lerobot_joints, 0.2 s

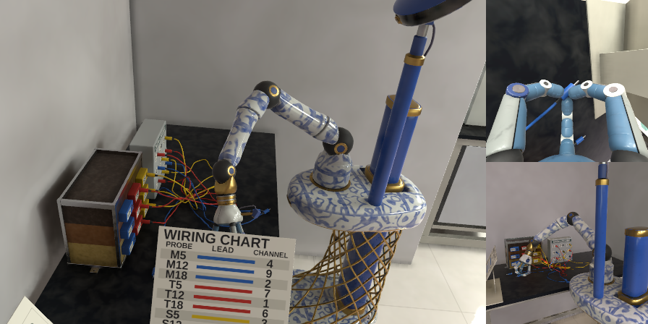R joints 8 54 50 95 -14 35 -6, 494 345 78, -7 52 -85, 77 57 28, 11, tips 0 -14 132, 10 6 130, -13 8 132. Torso joints 568. Base. Camera 677 1334 990, -17 -85 -50, -99 15 7
{"j1.pos": 8.3, "j2.pos": 54.2, "j3.pos": 50.1, "j4.pos": 94.7, "j5.pos": -14.3, "j6.pos": 34.7, "j7.pos": -6.4, "grip.pos": 8, "thumb_x.pos": 0.0, "thumb_y.pos": -14.1, "thumb_z.pos": 131.9, "index_x.pos": 9.9, "index_y.pos": 5.6, "index_z.pos": 130.3, "middle_x.pos": -12.5, "middle_y.pos": 7.7, "middle_z.pos": 131.9, "t1.pos": 568.2, "forward.pos": 0.0, "left.pos": 0.0, "turn_left.pos": 0.0}

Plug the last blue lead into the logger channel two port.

{"j1.pos": 11.0, "j2.pos": 51.9, "j3.pos": 53.6, "j4.pos": 99.5, "j5.pos": -12.9, "j6.pos": 35.1, "j7.pos": -8.3, "grip.pos": 0, "thumb_x.pos": 0.0, "thumb_y.pos": -10.4, "thumb_z.pos": 129.7, "index_x.pos": 9.5, "index_y.pos": 5.7, "index_z.pos": 129.8, "middle_x.pos": -8.7, "middle_y.pos": 3.5, "middle_z.pos": 128.9, "t1.pos": 568.2, "forward.pos": 0.1, "left.pos": 0.0, "turn_left.pos": 0.0}
